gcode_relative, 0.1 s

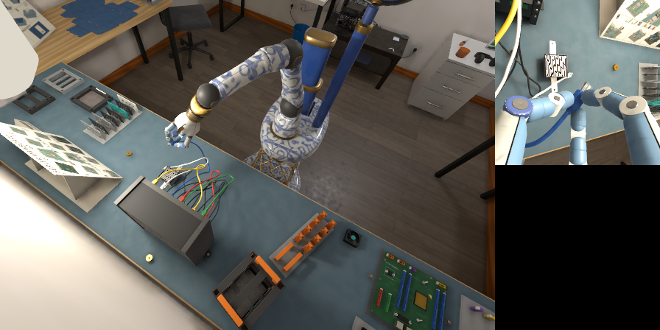R 543 -315 240, 35 -44 -82, -54 -82 21, 12, tips 0 -13 144, 13 7 145, -12 8 144. Base. Camera 919 126 953, -49 -18 -85, -44 89 7

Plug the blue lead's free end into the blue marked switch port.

G91 G1 X8.7 Y10.0 Z6.3 A-1.0 B0.0 C4.4 S0.0
